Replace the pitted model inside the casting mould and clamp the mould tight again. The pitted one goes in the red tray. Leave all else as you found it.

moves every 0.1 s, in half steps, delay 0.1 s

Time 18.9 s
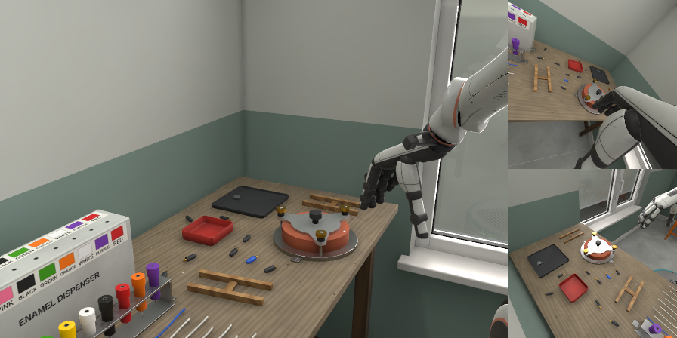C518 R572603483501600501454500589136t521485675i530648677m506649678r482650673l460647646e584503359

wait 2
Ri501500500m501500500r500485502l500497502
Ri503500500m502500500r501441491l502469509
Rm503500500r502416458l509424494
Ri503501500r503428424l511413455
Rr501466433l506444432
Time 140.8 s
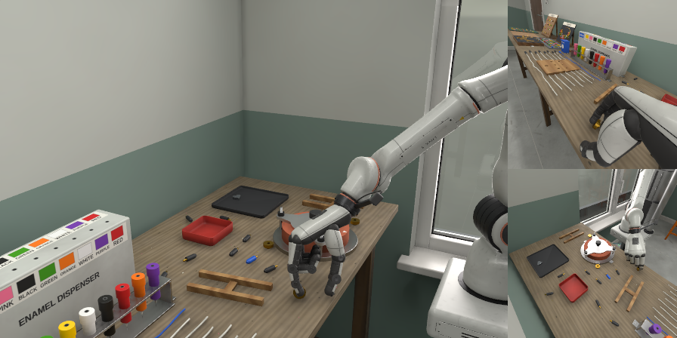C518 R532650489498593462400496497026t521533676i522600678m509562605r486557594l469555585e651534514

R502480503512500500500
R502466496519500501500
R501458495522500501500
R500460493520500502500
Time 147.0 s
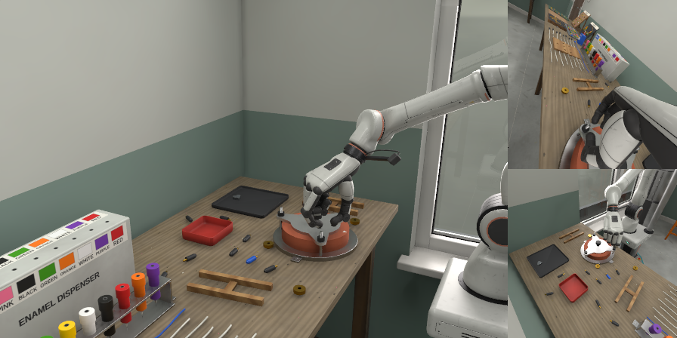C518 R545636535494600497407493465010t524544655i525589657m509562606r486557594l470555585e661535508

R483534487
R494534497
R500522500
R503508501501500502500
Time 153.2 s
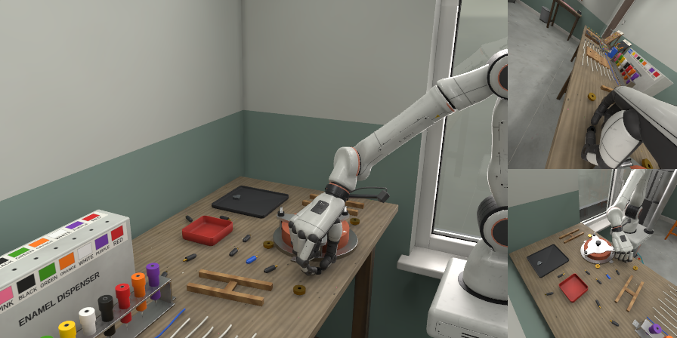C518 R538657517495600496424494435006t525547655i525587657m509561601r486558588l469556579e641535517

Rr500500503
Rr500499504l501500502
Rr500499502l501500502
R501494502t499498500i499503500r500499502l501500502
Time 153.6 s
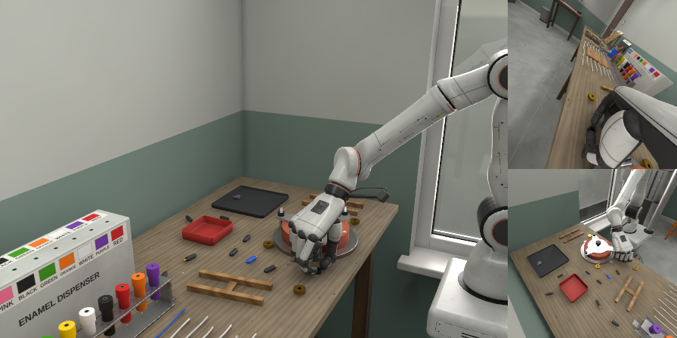C518 R538657517495600496424494435006t525547655i526586657m509562605r486558593l469556583e641535517

R501472502t499497500
R503448505
R509428516
R516420532
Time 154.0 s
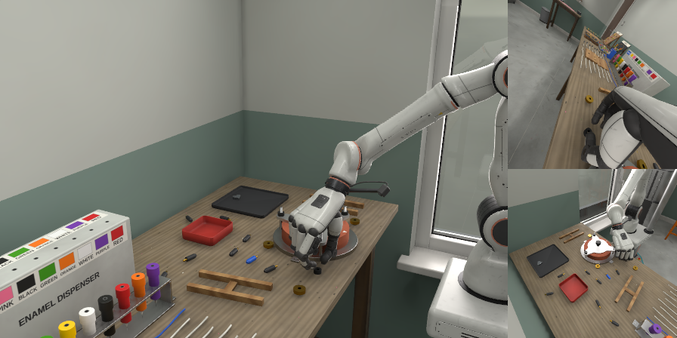C518 R538649518495600496424493435010t524544655i525589657m509562605r486557594l470556584e647534515

R527426554
R535440572
R542460584
R545474592
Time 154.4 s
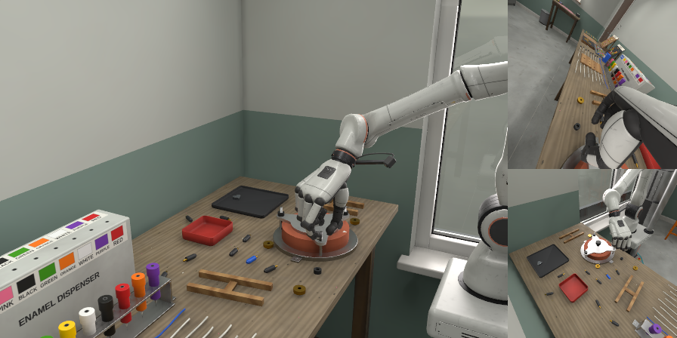C518 R543636528494600496424493435010t524544655i525589657m509562605r486557594l470556584e653534513

R547486595
R547494595
R547500595
R545504596
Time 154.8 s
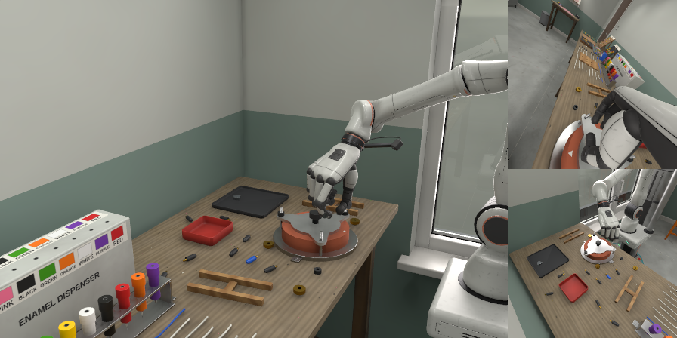C518 R553632547494600496424492435010t524544655i525589657m509562605r486557594l470556584e652534513

R545510592
R542512587
R537512575
R531512561
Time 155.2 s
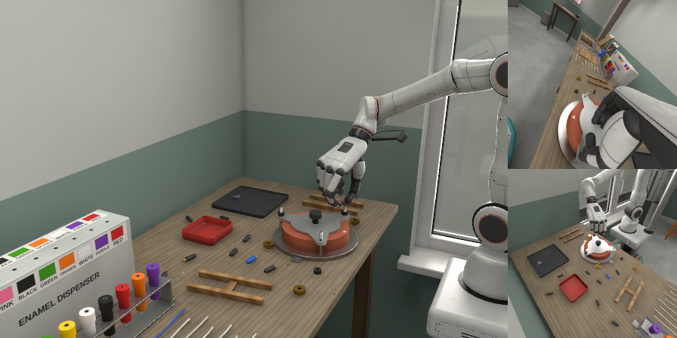C518 R563633569494600495424492435010t524544655i525589657m509562605r486557594l470556584e645535521

R523510542
R514508529
R508504514
hold
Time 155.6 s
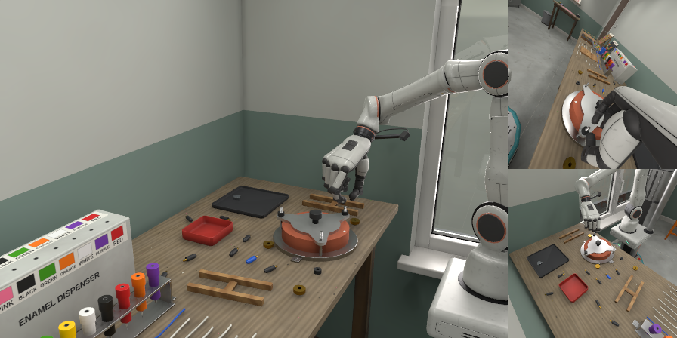C518 R567635578495600496424493435010t524544655i525589657m509562605r486557594l470556584e643535525

hold
hold
hold
hold
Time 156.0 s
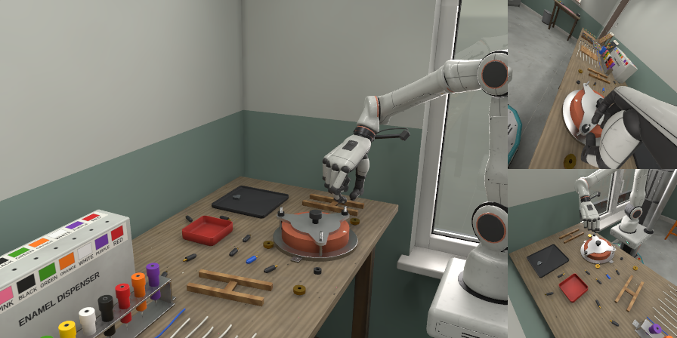C518 R568635578495600496424494435010t524544655i525589657m509562605r486557594l470556584e644535525

hold
hold
hold
R499500498
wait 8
R496510489
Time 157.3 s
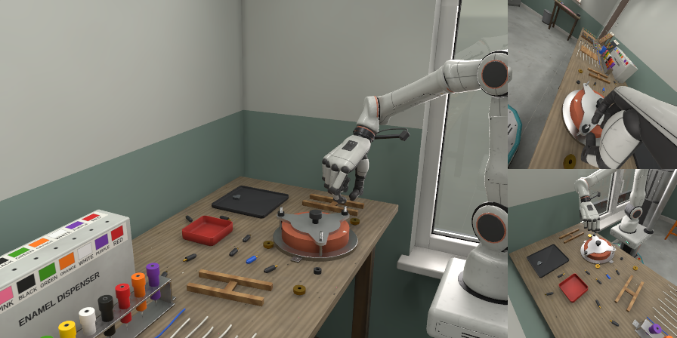C518 R567635577495600496424494435010t524544655i525589657m509562605r486557594l470556584e643535525

R491520480
R493530483
R498532492
R501522497
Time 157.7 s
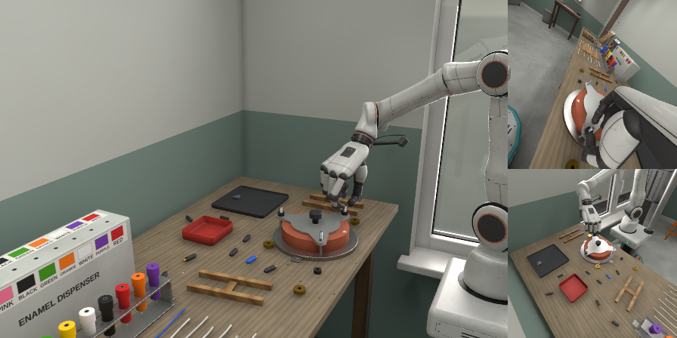C518 R566641574496600496424494435010t524544655i525589657m509562605r486557594l470556584e643535526

hold
hold
hold
Rt500505500i500497500
Rt501507500i501494500
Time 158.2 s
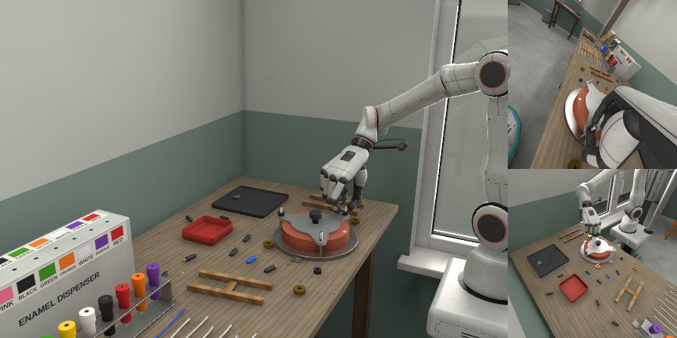C518 R566642574495600496424494435010t524544655i525589657m509562605r486557594l470556584e642535526

hold
Rt500504500i501494500
Ri501494500
Rt500501498i501495497m500500499r500500499l500500499
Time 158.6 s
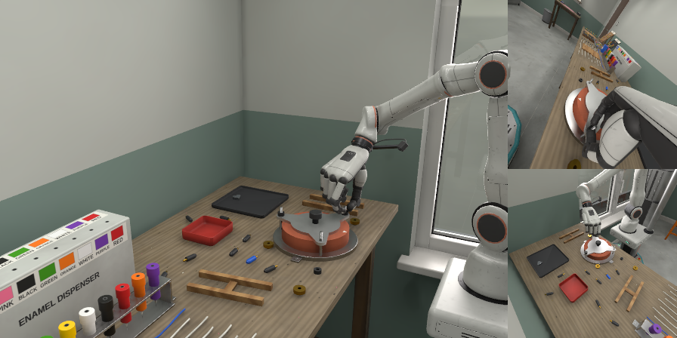C518 R566642574495600496424494435002t524550656i526584658m509562605r486557594l470556584e642535526

Rt501507495i502491494m500500495r500500496l500500496
Rt501511493i502487491l501501496
Ri502487493m500500495r500500496l501501496
Rt501513494i502486493m500500496r500500496l501501496
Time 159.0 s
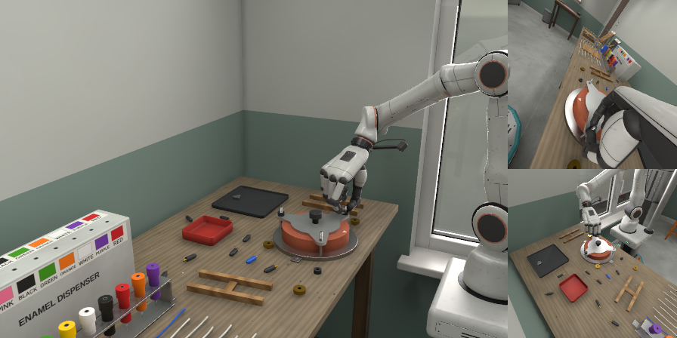C518 R566642574495600496424494435002t525549654i525583657m509562600r486557590l470556580e642535526

Rm500500496r500500496
Rm500500496r500501496l500501497
Rm500500496r500501496l500501497
Ri503485492m500500496r500501496l500501497
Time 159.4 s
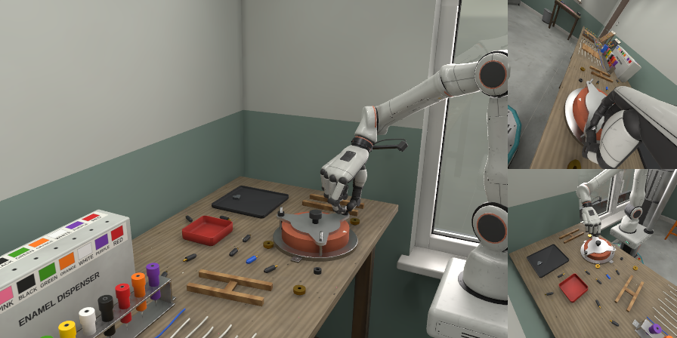C518 R566642574495600496424494435002t525550654i525583657m509562595r486557585l470557577e642535526

Rm500500496r500501496l500501497
Rm500501496
Rr499502498l500501498
hold
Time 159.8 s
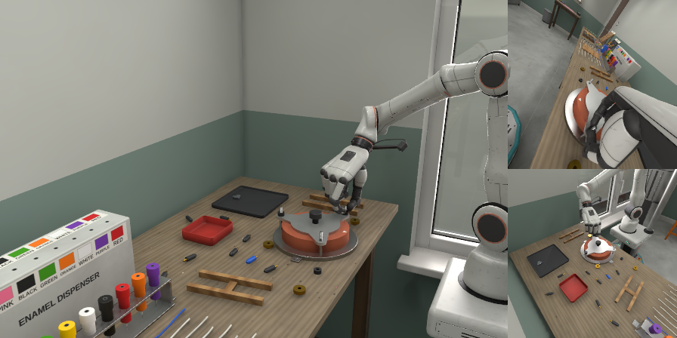C518 R566642574495600496424494435002t525550654i525583657m509563590r486559581l469559573e642535526

hold
R503496501m500501499r500502499
R503490501
R503484501
R501480502
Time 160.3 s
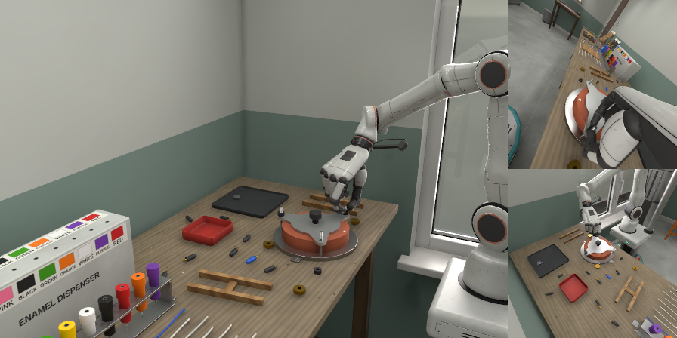C518 R566641574495600496424494435003t525550655i525583658m509564589r486561580l469559572e643535525

R501478502
R502476499
R502474499
R503476501
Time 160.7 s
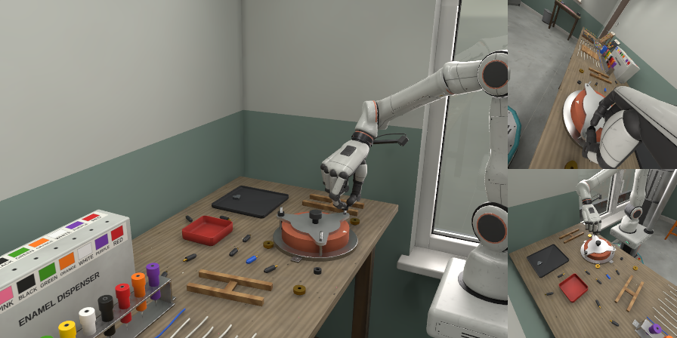C518 R566637574495600496424494435003t524550655i525583658m509564589r486561580l469559572e644535524

R501482502
R498484501
R485490511
R472498523
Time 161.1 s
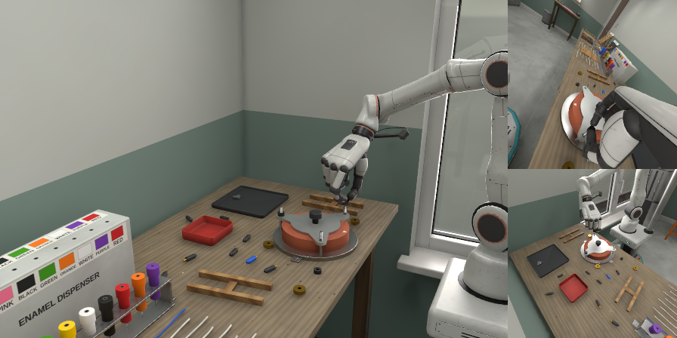C518 R565633575495600496424494435003t524550655i525583658m509564589r486561580l469559572e644535524

R450514541
R434528553
R424540561500502500500
R423546562
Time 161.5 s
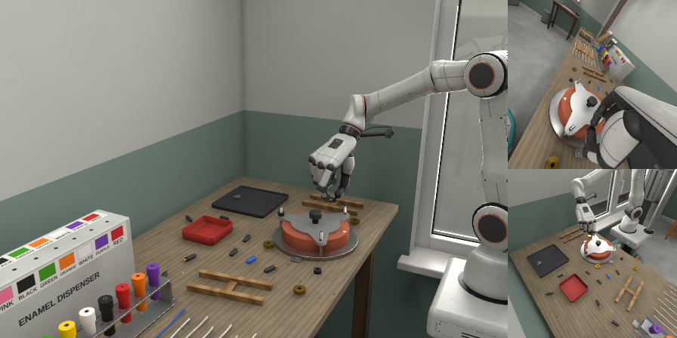C518 R554637584496600495424494435003t524550655i525583658m509564589r486561580l469559572e633539537

R425548562
R429548558502502503500
R434550553
R442550548
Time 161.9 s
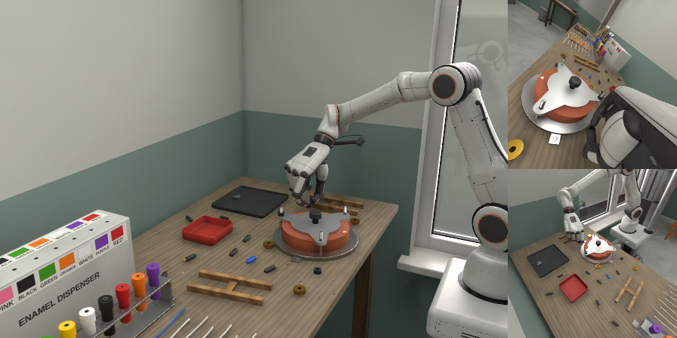C518 R537648597497600495424494436003t524550655i525583658m509564589r486561580l469559572e620549553

R463542531
R481532516
R494518506
R500506500502502503500
